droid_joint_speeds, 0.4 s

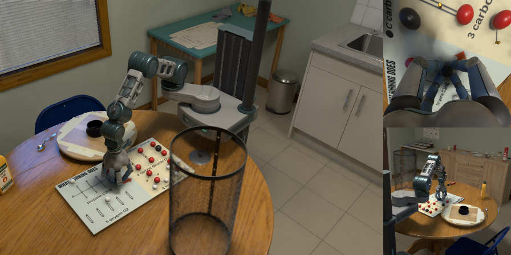R joints 61 -75 54 84 0 42 -45, 580 -35 36, 0 0 -100, 51 86 0, 28, tips 0 -24 158, 23 0 158, 0 23 158, -23 0 158. Torso joints 595. Base. Camera 1195 874 1135, -61 -51 -60, -67 74 5

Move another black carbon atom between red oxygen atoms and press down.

[0.02, -0.02, -0.12, 0.05, 0.00, 0.07, 0.00, 0.94, 0.000, 0.039, -0.025, -0.067, 0.000, -0.043, 0.000, -0.066, -0.043, 0.067, 0.000, -0.043, 0.000, 0.000, 0.000, 0.000]
